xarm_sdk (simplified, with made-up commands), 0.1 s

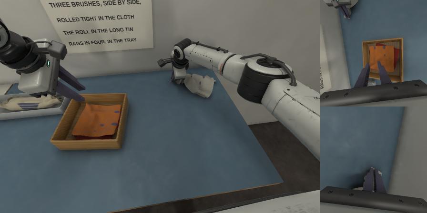R 744 -194 18, 44 -1 -90, 90 -4 44, 6. L 521 187 191, 33 -15 -93, -94 3 -34, 29. Base. Head -10 50. Camera 145 -13 520, 63 -11 -76, -18 -98 0
right.set_servo_cartesian([744.3, -194.2, 18.4, 153.6, -0.2, 87.8])
right.set_gripper_position(37)
left.set_servo_cartesian([520.6, 186.7, 191.3, -159.9, -7.7, -94.9])
left.set_gripper_position(196)
base.move(0.0, 0.0, 0.0)
head.move(-10.1, 49.9)

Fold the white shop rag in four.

right.set_servo_cartesian([744.1, -194.8, 15.4, 153.9, -0.2, 87.8])
right.set_gripper_position(40)
left.set_servo_cartesian([521.1, 186.5, 191.3, -159.9, -7.7, -94.9])
head.move(-10.2, 49.9)
